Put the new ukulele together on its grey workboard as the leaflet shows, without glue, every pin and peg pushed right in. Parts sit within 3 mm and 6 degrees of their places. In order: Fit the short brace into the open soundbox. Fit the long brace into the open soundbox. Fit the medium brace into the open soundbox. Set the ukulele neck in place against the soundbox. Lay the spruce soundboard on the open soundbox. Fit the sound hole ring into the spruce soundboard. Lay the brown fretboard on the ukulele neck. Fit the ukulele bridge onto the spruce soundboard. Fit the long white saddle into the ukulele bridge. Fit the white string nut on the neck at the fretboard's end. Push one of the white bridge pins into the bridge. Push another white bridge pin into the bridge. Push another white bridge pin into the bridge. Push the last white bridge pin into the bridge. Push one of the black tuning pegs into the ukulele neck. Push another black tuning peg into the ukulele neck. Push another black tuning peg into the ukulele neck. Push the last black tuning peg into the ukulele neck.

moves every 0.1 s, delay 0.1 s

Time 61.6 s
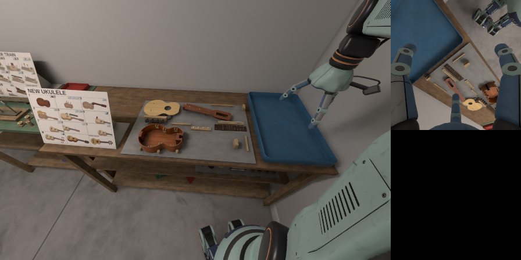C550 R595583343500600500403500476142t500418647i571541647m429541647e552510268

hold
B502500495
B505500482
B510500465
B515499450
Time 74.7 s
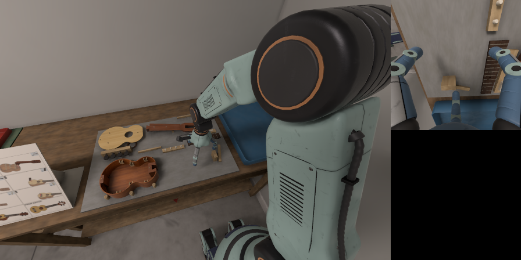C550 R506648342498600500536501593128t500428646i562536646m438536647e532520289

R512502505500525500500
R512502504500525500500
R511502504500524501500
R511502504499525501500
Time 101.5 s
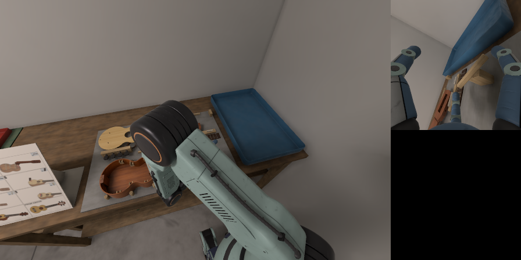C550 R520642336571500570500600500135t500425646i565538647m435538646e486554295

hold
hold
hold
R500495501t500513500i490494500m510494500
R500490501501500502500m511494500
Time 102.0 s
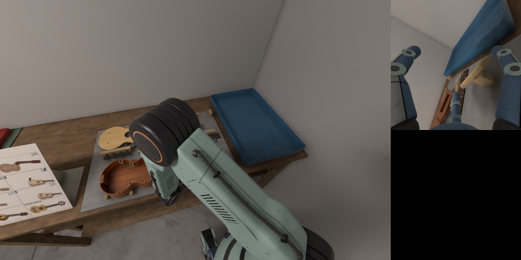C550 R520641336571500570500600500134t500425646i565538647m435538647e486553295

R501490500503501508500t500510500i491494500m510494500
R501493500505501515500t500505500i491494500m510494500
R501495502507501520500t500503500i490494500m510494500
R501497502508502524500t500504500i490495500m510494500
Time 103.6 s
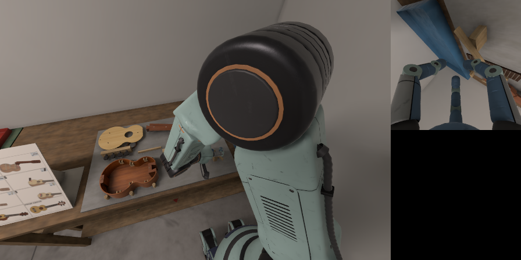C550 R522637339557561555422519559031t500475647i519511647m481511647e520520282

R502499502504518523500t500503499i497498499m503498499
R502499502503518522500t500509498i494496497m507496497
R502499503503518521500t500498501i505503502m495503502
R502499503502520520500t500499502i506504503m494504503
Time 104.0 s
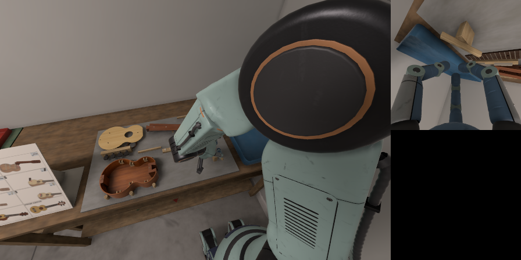C550 R522637340547576545440490579013t500481645i511506644m489506643e529516278

R502499502501521519500m493504503
R501499503501520518500
R501500502501516515500
R501500501500513511500
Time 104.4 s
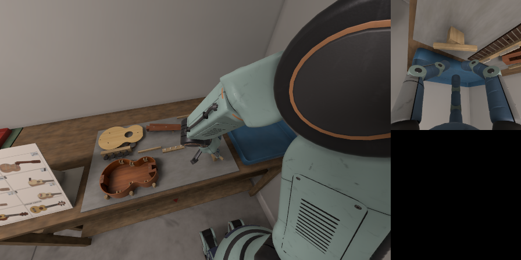C550 R522637341536587535472475593025t500479647i517510647m482510646e534514276

R501500501499512509500
R501499502499511508500
R501499502499511508500
R501500501499511508500
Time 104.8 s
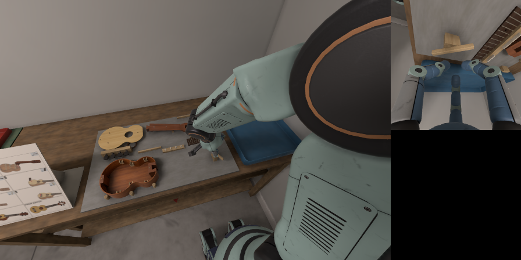C550 R523637341530591529491473596026t500479647i518510647m482510646e536513276

R501500501499512508500
R501500501499512508500
R501500502498512508500
R501500502498512507500
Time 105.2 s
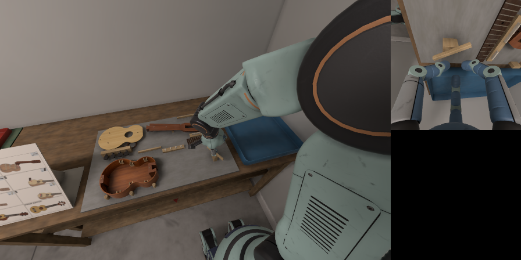C550 R523637341523595523511474596026t500479647i518510647m482510646e538513276

R501500501498512507500
R501500501498512507500
R501499501497512507500
R501500501497513506500
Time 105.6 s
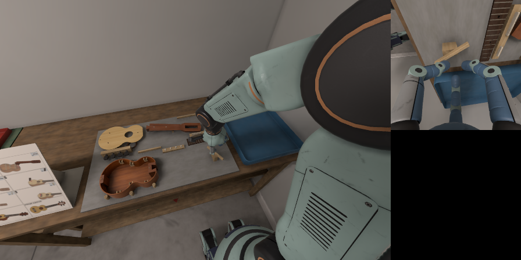C550 R523637342516597516532479593026t500479647i518510647m482510646e539513277

R501500501497513506500
R501500502497513507500
R501503502495517508500
R502507502494520508500
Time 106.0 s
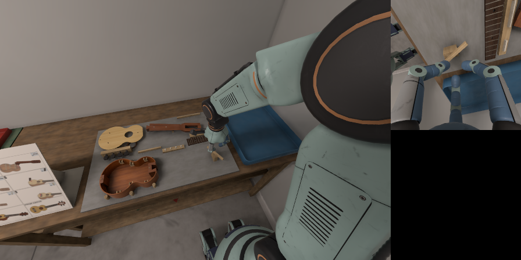C550 R523637342509599509551488585026t500479647i518510647m482510646e540513278

R501514502495516506500
R500520502497510504500
R500518501
R500512500499501501500
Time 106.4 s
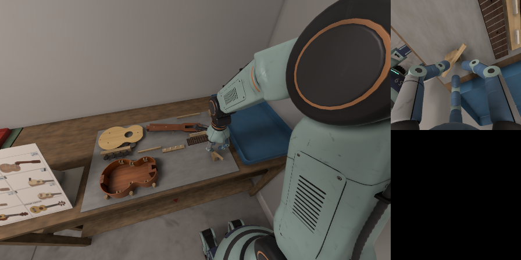C550 R523644343501600500571499570026t500479647i518510647m482510646e539517286

hold
hold
hold
R500507500
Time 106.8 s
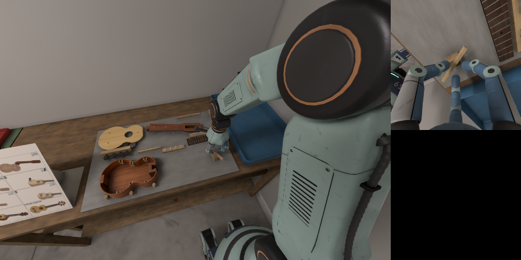C550 R523646343500600500571500570026t500479647i518510647m482510646e539518287

R501512501500501500500
R500512501
R500509500
R500505500
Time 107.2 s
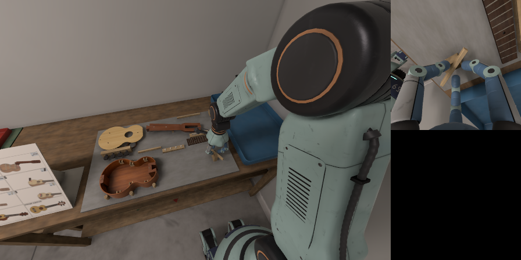C550 R524650343500600500572500569026t500479647i518510647m482510646e538519290

hold
hold
Rt500506500i495497500m504498500
hold
Rt500506500i495497500m504498500
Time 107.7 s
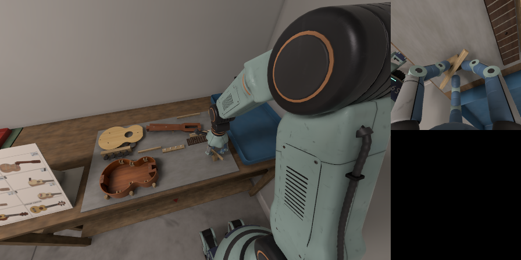C550 R524651343500600500572500569021t500482647i516509647m484509647e538520291

Rt500506500i495497500m504498500
Rt500506500i495497500m504497500
Rt500500499i499499499m504497500
Rm505496500
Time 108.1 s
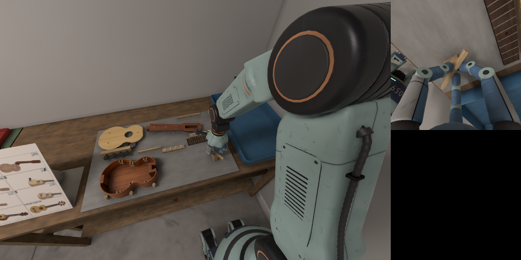C550 R524651343500600500572500569012t500487648i511507648m487508647e538520291

Rm505496499
Rt500505499i496497499m503497498
Rt500509497i492494496m508495494
Rt500512495i488492493m512492491
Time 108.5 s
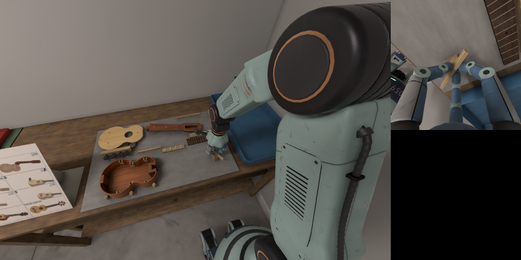C550 R524651343500600500572500569010t500486647i510507647m489507648e538520291

Ri489492493m513490491
R500499500t500510495i494493496m505493497
R500493499t500509496i497495498m502495499
R497486499500501500500
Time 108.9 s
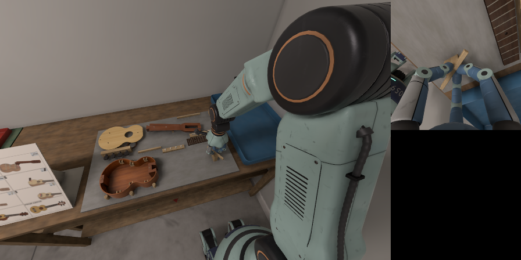C550 R524651343500600500572500569005t500487647i506506645m494506645e538519290

R485482496500503500500i497494497m502494498
R471483492500505500500
R457490489500506500500
R447497487500508500500
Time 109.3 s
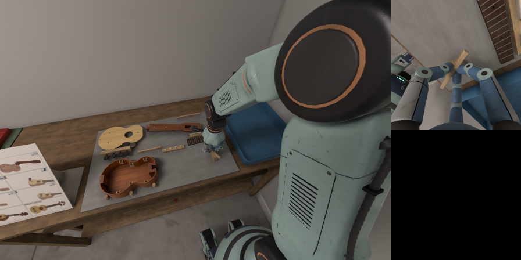C550 R517644341500600500575500566005t500487647i507506645m493506645e537517285

R444500486500509500500t500511495i497493497m502494498
R443500485500509501500t500512494i496492496m503493497
R444500485500509501500t500513493i495491495m504492496
R443500485499509501500i494491495
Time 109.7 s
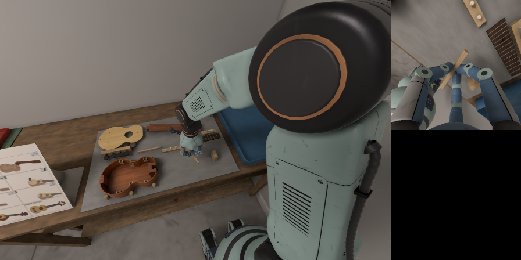C550 R493643335501600501583499556005t500487647i507506645m493506645e529518285

R444501486499509501500
R444501486500509501500m503492497
R443500486500509501500
R443500485500509501500
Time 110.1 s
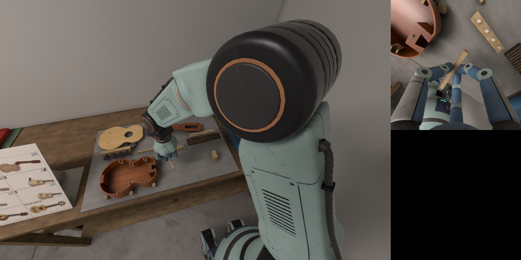C550 R468644329501600500590499544004t500487647i506505645m493506645e518523286

R444500486500509501500
R445500486500509501500i495491496m502492498
R449500487500508501500t500512494i498492497m501494498
R458501489500507501500t500513493i496491496m502493497
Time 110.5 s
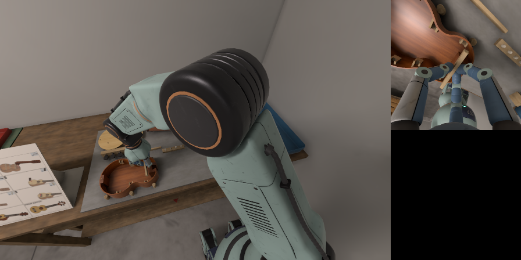C550 R440644322501600500595499530005t500487647i506505645m493506645e501532285

R473506493t500510495i493494495m507494495
R487510497500502501500t500509496i494495496m506495496
R496507499t500508496i495495497m504496497
R499502500m504495497
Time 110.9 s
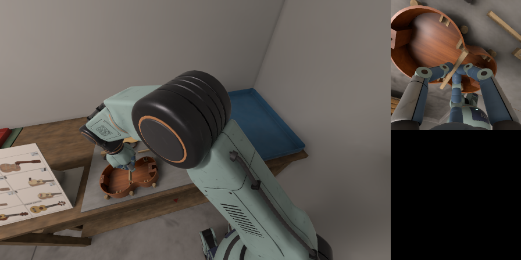C550 R430646320501600500597499524005t500486647i506506645m494506645e496536286

hold
hold
R501502499498500503500
R501504498497500506500
